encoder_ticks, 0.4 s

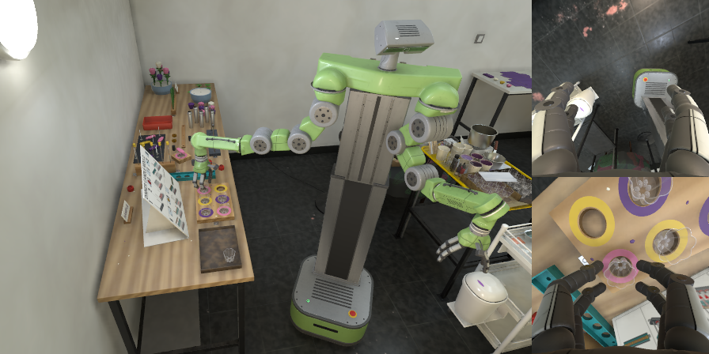R joints 86 29 35 22 33 -105 -53, 118 -750 65, 0 0 -100, 100 0 0, 46, tips 19 -31 147, 18 31 146, -18 31 147, -18 -31 146. L joints 36 -42 92 63 61 -150 115, 352 394 189, 0 0 -100, 0 -100 0, 126, tips 18 74 147, 18 -74 147, -18 -74 147, -18 74 147. Torso joints 820. Base. Camera 1355 -56 1122, -78 -23 -58, -31 95 4
3027,2383,2452,2297,2422,855,1446,46,19,-31,147,18,31,146,-18,31,147,-18,-31,146,2458,1576,3098,2760,2747,346,3360,126,18,74,147,18,-74,147,-18,-74,147,-18,74,147,820,0,0,2048

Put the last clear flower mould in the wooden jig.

2985,2269,2624,2319,2480,739,1547,46,19,-31,147,18,31,146,-18,31,147,-18,-31,146,2458,1577,3097,2759,2747,346,3360,126,18,74,147,18,-74,147,-18,-74,147,-18,74,147,820,0,0,2048
